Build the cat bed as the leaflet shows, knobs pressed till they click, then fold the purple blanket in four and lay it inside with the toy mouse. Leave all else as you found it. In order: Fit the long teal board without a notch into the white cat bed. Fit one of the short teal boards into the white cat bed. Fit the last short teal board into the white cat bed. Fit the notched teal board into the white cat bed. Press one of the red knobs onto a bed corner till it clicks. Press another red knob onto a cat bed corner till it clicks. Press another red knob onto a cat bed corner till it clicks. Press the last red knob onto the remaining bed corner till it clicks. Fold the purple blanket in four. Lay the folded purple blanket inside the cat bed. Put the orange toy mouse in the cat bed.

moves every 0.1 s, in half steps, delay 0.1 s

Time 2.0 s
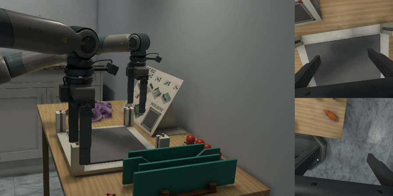C515 R462589446500600500538500407128e394511395 L493600589500600500538500407128e422545635

hold
R499498498
R498500494502502499500
R498502491503504498500e501520484
R499506486503506498500e497530477
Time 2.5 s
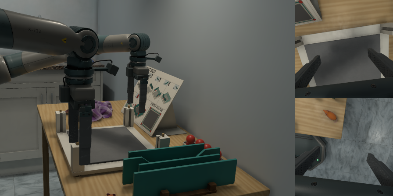C515 R463589445500600500537501407128e394511395 L493600589500600500538500407128e422545635

R499508483506506498500e498540471
R501512479506506498500e498546468
R503514478508508497500e498556464
R505518476508508497500e498562461
R506522478510508497500e501570462
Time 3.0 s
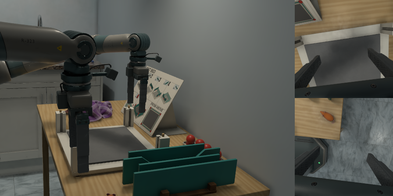C515 R463591441502600505533504406128e393519389 L493600589500600500538500407128e422545635

R509526478510508497500e505578461
R511530481510508497500e511586461
R515532486510508497500e518592464
R517536492509506498500e524596466
R523536500509504498500e534598472
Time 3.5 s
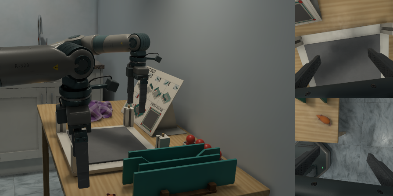C515 R466597437504599513528511405128e393535381 L493600589500600500538500407128e422545635

R526538508508502497500e543602477
R532536516508502497500e551600484
R535534523508500497500e556596490
R539530531e567592499
R541526537505498496500e573588507
